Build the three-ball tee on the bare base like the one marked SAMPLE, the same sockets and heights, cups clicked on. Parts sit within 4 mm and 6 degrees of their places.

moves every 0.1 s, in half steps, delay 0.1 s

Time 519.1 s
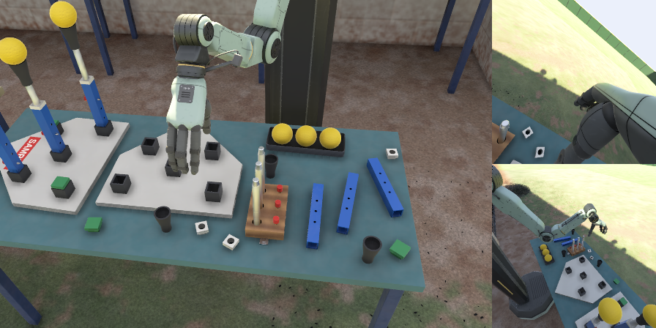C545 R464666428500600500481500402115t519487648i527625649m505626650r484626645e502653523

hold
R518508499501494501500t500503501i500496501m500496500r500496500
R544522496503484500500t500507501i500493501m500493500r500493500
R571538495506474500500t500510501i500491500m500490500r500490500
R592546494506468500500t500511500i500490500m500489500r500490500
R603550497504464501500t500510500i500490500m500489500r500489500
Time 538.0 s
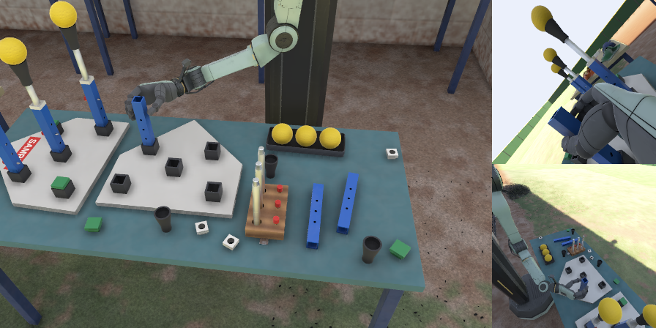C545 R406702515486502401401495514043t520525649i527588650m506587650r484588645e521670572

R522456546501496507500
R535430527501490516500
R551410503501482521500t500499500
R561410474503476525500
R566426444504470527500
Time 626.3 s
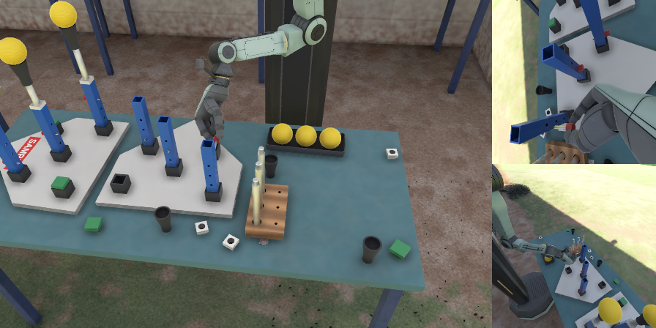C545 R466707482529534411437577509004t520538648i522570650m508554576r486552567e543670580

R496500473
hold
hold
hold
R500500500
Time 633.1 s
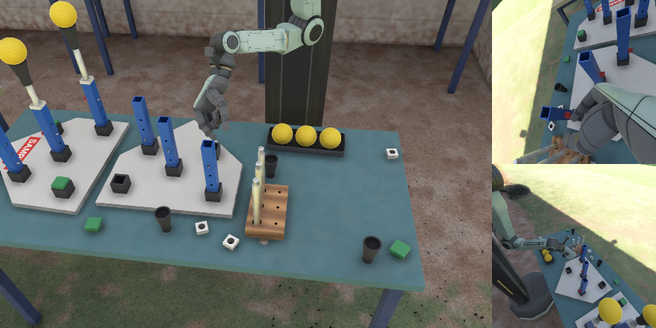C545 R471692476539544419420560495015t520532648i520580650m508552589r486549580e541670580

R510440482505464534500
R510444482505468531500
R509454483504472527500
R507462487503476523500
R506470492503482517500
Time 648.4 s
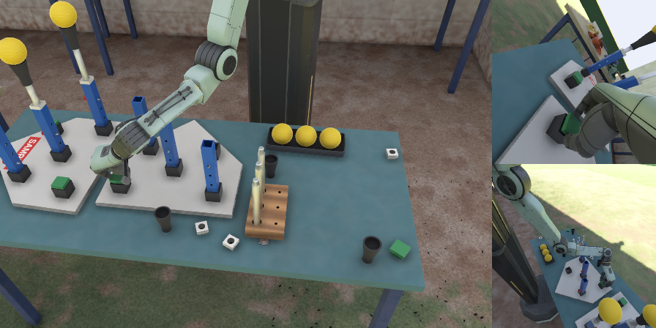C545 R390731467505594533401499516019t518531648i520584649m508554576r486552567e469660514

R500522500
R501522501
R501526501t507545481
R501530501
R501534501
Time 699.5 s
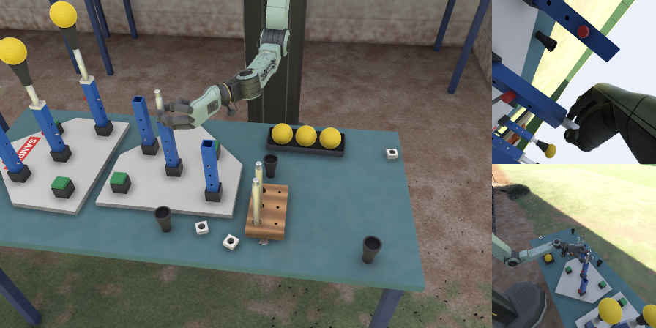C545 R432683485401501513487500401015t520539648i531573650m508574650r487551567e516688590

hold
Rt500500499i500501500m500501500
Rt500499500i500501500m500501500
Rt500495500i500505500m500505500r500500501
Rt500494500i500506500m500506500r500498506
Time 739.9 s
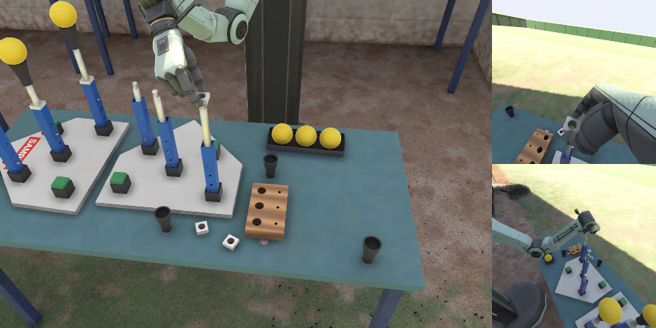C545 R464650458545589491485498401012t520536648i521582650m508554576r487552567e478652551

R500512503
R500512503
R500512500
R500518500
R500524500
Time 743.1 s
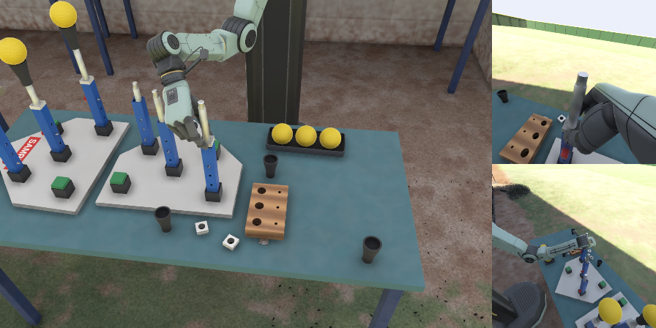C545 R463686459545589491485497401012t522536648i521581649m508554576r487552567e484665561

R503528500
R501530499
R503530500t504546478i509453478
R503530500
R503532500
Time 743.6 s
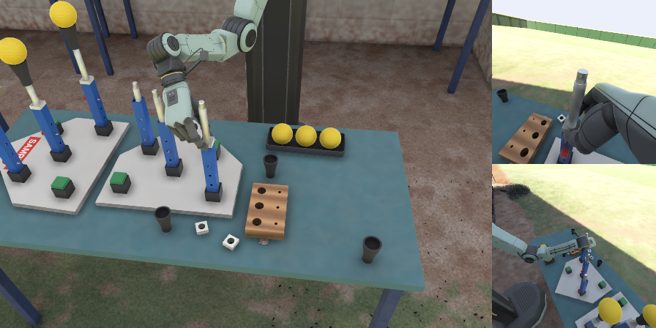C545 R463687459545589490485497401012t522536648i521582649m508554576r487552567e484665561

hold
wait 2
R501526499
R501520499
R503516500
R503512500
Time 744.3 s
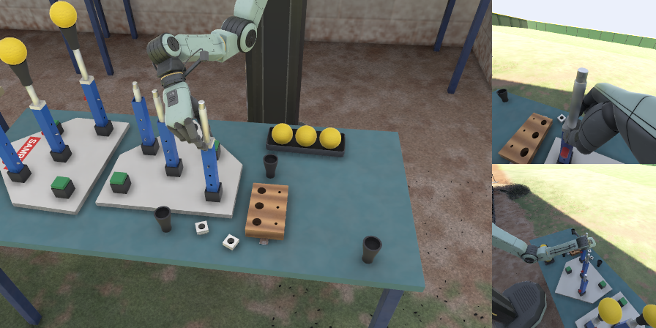C545 R463687459545589491485497401012t522537648i520582649m508554576r487552567e484665561

R503506500
hold
R501506499
hold
hold
R500500500500500500500
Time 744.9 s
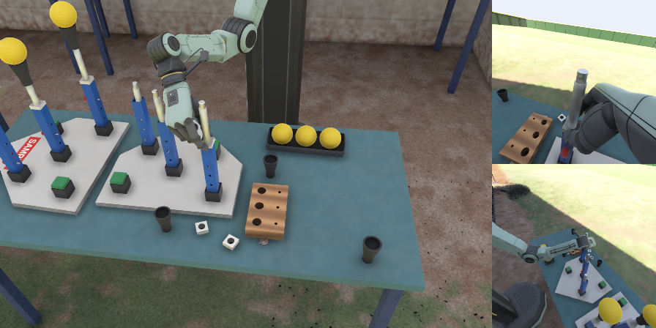C545 R463687459545589491485498401012t521537648i520582649m508554576r487552567e484665561

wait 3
Rt504536485i507463486
Rt501513496i502487497
Rt500499500i500501500
hold
hold
Rt500500499i500500499
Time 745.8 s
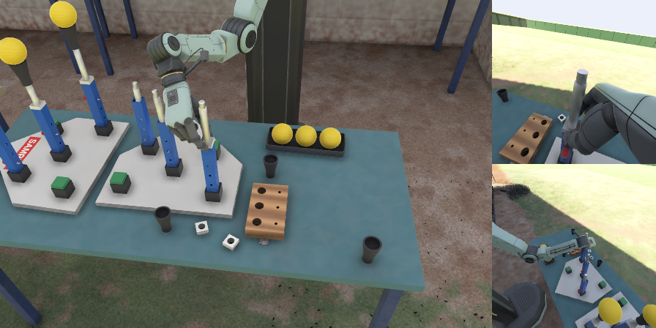C545 R463687459545589491485498401016t521534648i520584650m508554576r487552567e484665561

Rt500498500i500502500
Rt500492500i500507500m500499504r500498504
Rt499488501i500508501m500498508r500497507
Rt499492500i500505500m500498509r500497508
Rt499497500i500501500m499499508r500499507
Ri500498500m499500506r500500505
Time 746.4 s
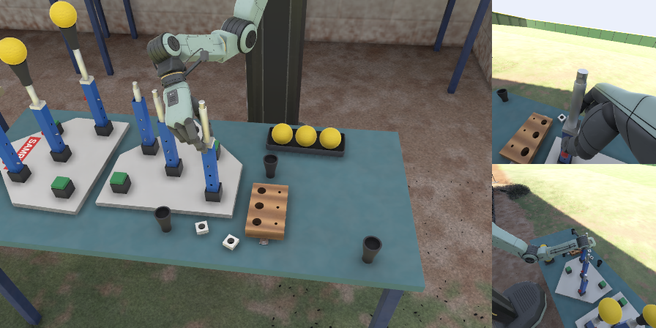C545 R463687459545589491485498401029t520523648i520592650m508552584r487549575e484665561

Ri500497500r500500504
Ri500497500
hold
R497500500
R480498503
R460492508
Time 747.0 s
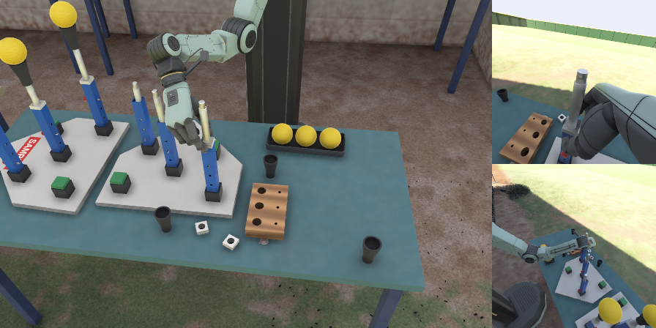C545 R463687459545589491485498401027t520524648i520589650m508552589r487548579e484665561

R452488511501502499500
R450486504503506500500
R455482482507520502500
R461480463511536503500
R472480452514542503500
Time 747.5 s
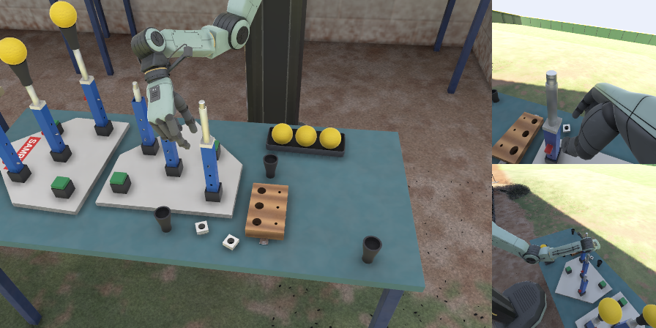C545 R451684459545589491478501403027t520524648i520589650m508552589r487548579e478660559

R481482452514542503500
R486486457511538503500
R489488466507532504500
R493492476507524504500
R497492483506516503500
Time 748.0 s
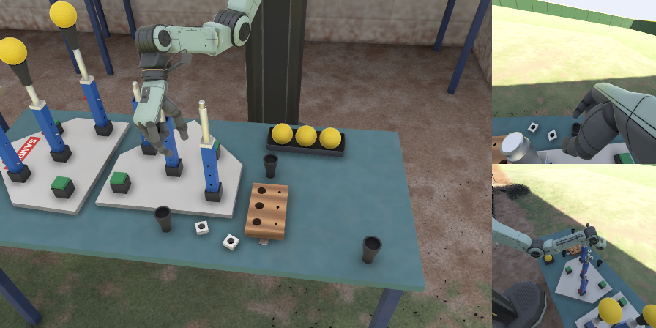C545 R445680447539591486445510417027t520524648i520589650m508552589r487548579e480653551

R499496490501508501500
hold
hold
hold
B503500501
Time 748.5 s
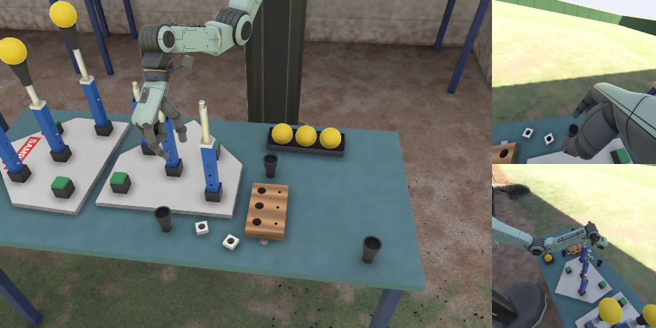C545 R444679444537592485439512422027t520524648i520589650m508552589r487548579e481652549

B511500502
B522500505
B534500508
B543500510
B550501512
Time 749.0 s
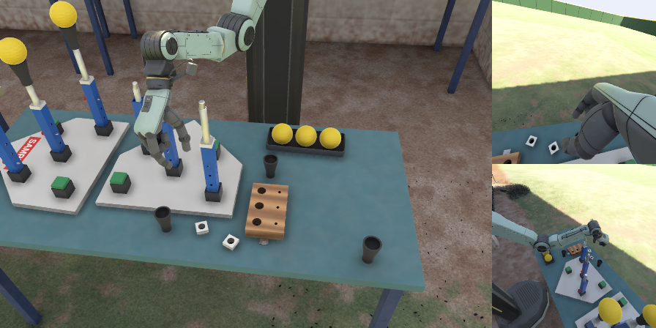C545 R448678432537592485440511421027t520524648i520589650m508552589r487548579e483652539

B554501513
B555501511
B554500510
B550501511
B544501511
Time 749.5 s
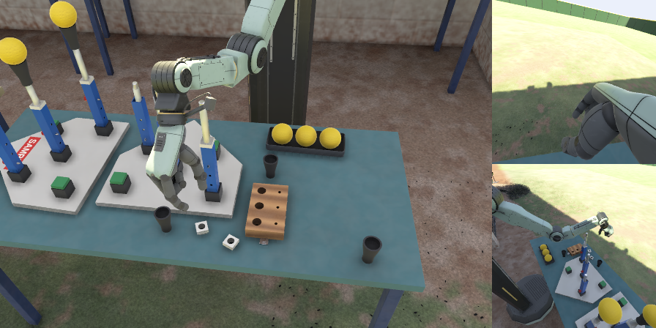C545 R462679399538592487444512418027t520524648i520589650m508552589r487548579e491652509

B535500508
B525500504
B513500503
hold
hold
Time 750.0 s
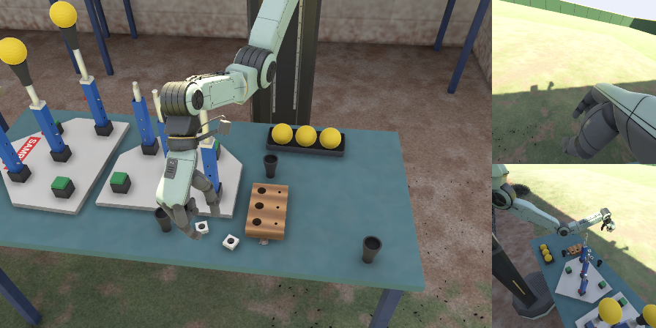C545 R469679383538592488446512417027t520524648i520589650m508552589r487548579e497652491

hold
hold
hold
hold
hold
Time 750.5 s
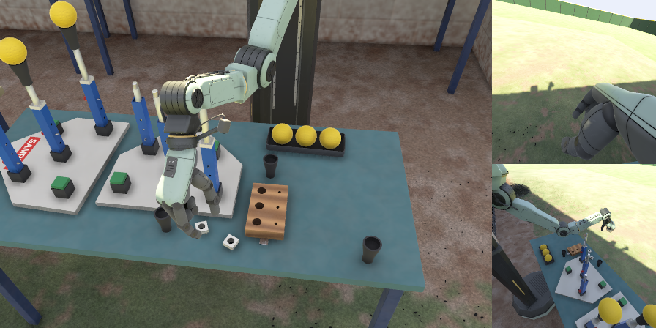C545 R469679384538592488446512417027t520524648i520589650m508552589r487548579e497652491

hold
hold
hold
R504518510500516500500t500497500i500503500
R510534524501532501500
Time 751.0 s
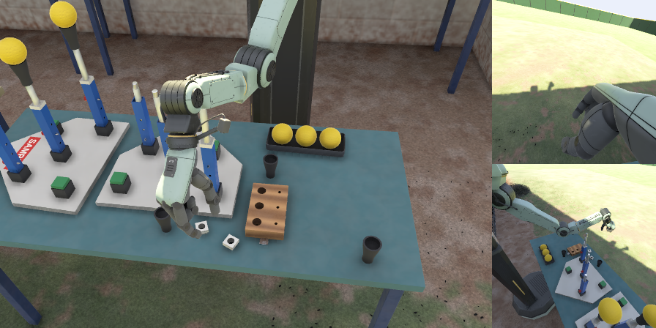C545 R469679384538592487444512418027t520524648i520589650m508552589r487548579e497652491

R517550537500544503500
R519556543499552504500m500500501
R522564548501558504500
R522564551501560504500
R523566555499558504500
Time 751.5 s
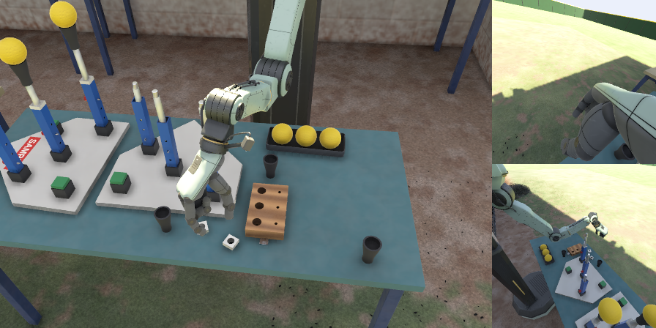C545 R473694395526593472413510452031t519521648i520592650m508552590r487548579e510668503

R525566560497558506500
R525564560497558506500
R525562560497558506500
R526564561497558506500
R526564561496556507500
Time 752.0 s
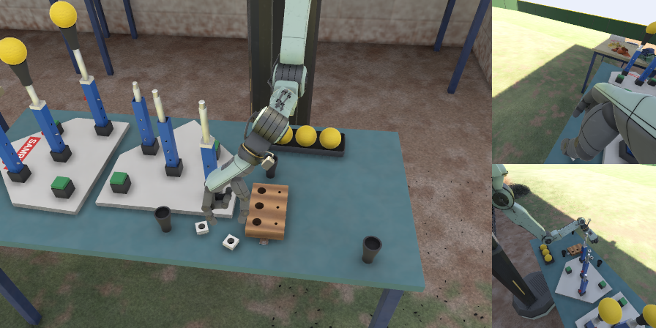C545 R479711410503592460400505504032t519521648i520592650m508552590r487548579e524680516

R525564560496554507500
R523564558496552507500
R516560545497544506500
R508556526499534504500
R499546504500520503500
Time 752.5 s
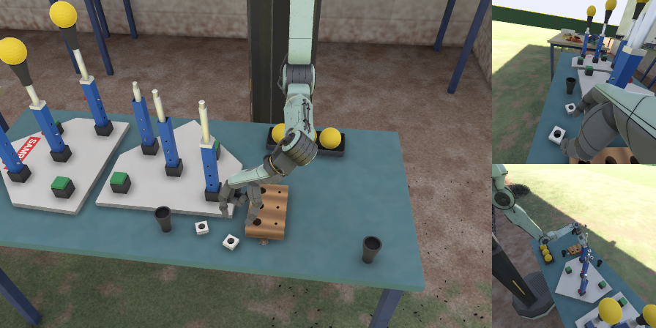C545 R484728424479589460413501548032t519521648i520592650m508552590r487548579e531683522

R492534489
R492518489
hold
R501500501
R501500501
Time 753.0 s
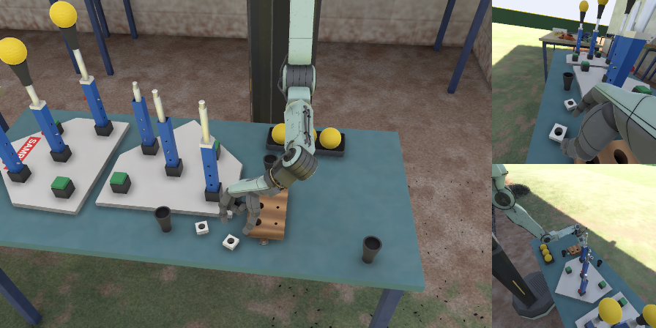C545 R482734423475589462415500553032t519521648i520592650m508552590r487548579e531681517

R499502499
R494516489
R489530480
R486536477
R486534477
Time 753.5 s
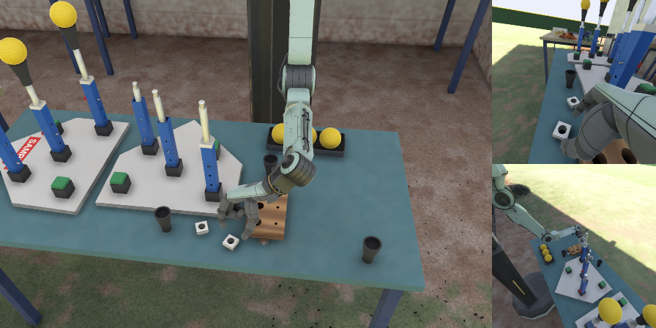C545 R481738420475589462415500553032t519521648i520592650m508552590r487548579e530679515

R489526483
R493518487
R496508493
R499502499
hold
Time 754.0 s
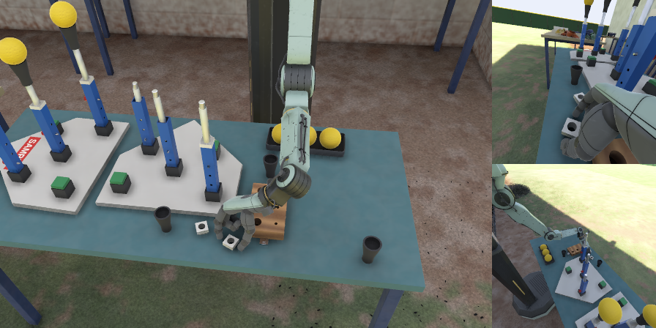C545 R478744417476589462415500553032t519521648i520592650m508552590r487548579e529676509

hold
Rt500503500i500497500
Rt500505500i500496500
hold
Rt500504500i500496500
Rt500503500i500496500
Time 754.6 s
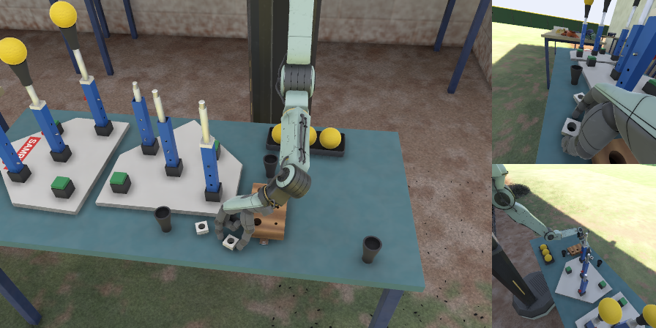C545 R478744417476589462415500553026t520525648i520589650m508552590r487548579e529676509

Rt500503500
Rt500503500i500496500
Rt500503500i500496500
Rt500503500i500496500
Rt500503500i500496500
Rt500503500i500496500
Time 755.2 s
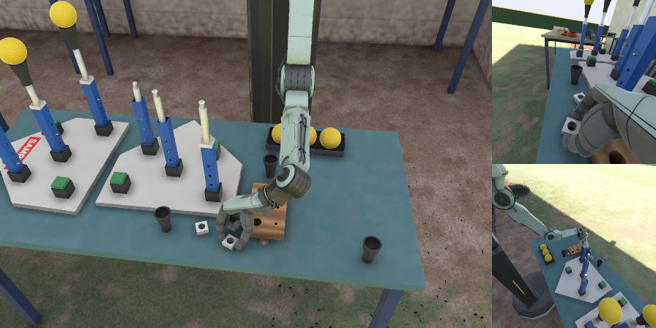C545 R478744417476589462415500553017t520530648i521583650m508552590r487548579e529676509

Rt499499500i499500500
Rt501517495i502483495m500500498r500500499
Rt504535488i506466487m500500496r500500496
Rt506548478i509454477
Rt506546479i507455478m500500496r500500496
Rt507546479i505454477m501500496r500500497
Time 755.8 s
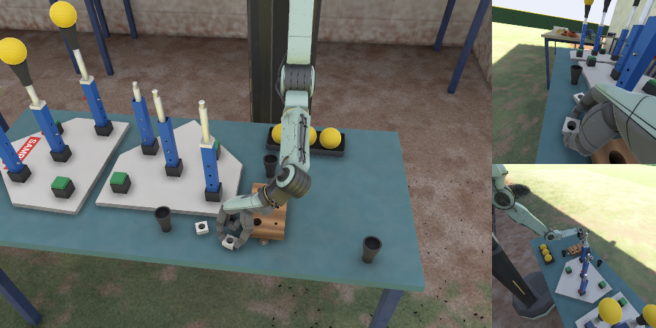C545 R478744417476589462415500553012t518534648i524579650m508552586r487549576e529676509

Rt509545479r500500497
Rm500500496r500501497
hold
Rm500500496r500501497
R500494500
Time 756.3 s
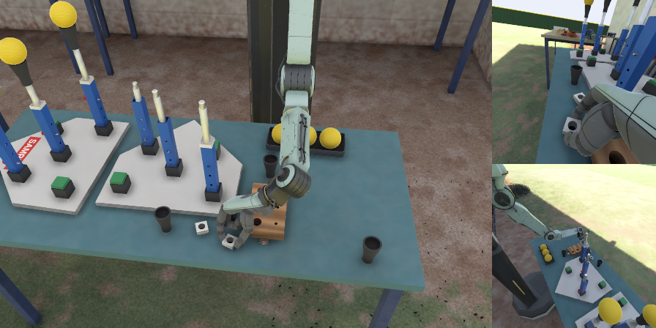C545 R478744417476589462415500553012t518535648i521580650m508552581r487549572e529676509

R500482500m500501497r500501497
R500476500
R500478500
R500486500t509546478m500501499r500501499
hold
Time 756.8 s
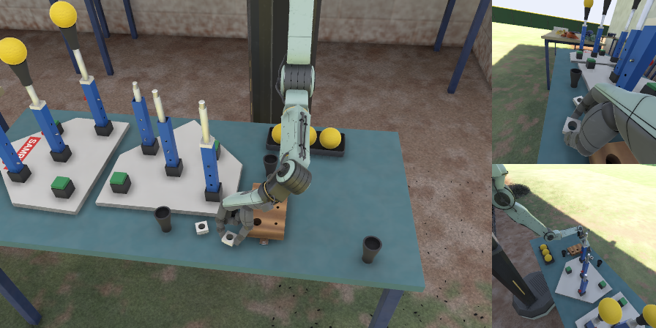C545 R478740417476589462415500553013t518535648i521580650m508553577r487551568e529676510

hold
R500498500
R500490500e500492500
R500476500e500476500
R500460500e500464500
